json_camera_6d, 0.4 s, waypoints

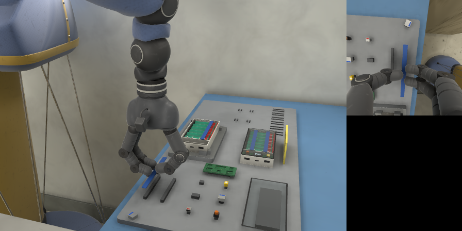R -41 123 758, 1 93 36, -95 -10 28, 2, tips 0 -14 159, 15 11 160, -15 11 160. Base. Camera 433, 0 -93 -36
{"arm": {"position": [-0.041, 0.123, 0.758], "rotation": [-0.299, 0.343, -0.890, -0.954, -0.098, 0.283], "gripper": 0.002, "thumb": [0.000, -0.014, 0.159], "index": [0.015, 0.011, 0.160], "middle": [-0.015, 0.011, 0.160]}, "base": [0.000, 0.000, 0.000]}

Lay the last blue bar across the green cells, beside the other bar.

{"arm": {"position": [0.016, 0.061, 0.877], "rotation": [-0.299, 0.341, -0.891, -0.954, -0.100, 0.281], "gripper": 0.000, "thumb": [0.000, -0.010, 0.156], "index": [0.015, 0.007, 0.159], "middle": [-0.015, 0.008, 0.159]}, "base": [0.000, 0.000, -0.001]}
